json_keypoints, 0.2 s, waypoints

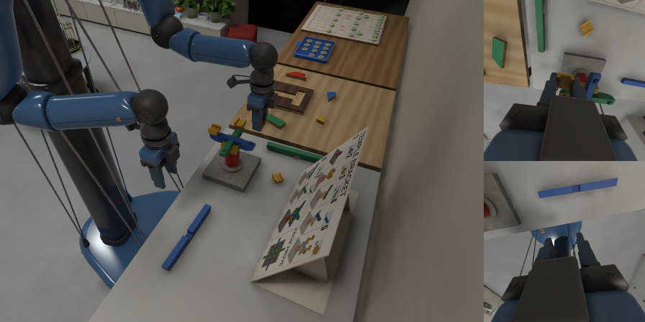R 277 -180 179, 0 0 -100, -19 -98 0, 46. L 474 97 176, 1 0 -100, -22 -98 -1, 29. Base. Camera 590 -707 842, -14 68 -72, 97 22 2
{"right": {"points": [276.5, -180.2, 299.3, 282.9, -147.5, 179.4, 270.4, -212.7, 179.3]}, "left": {"points": [472.9, 96.3, 295.7, 468.2, 72.7, 175.5, 479.1, 121.0, 175.8]}, "base": [0.0, 0.0, 0.000]}

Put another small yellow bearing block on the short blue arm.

{"right": {"points": [276.4, -180.0, 299.3, 282.6, -147.2, 179.4, 270.5, -212.5, 179.3]}, "left": {"points": [458.5, 32.5, 300.7, 455.1, 13.2, 180.7, 462.7, 51.0, 180.6]}, "base": [0.5, 0.3, 0.000]}
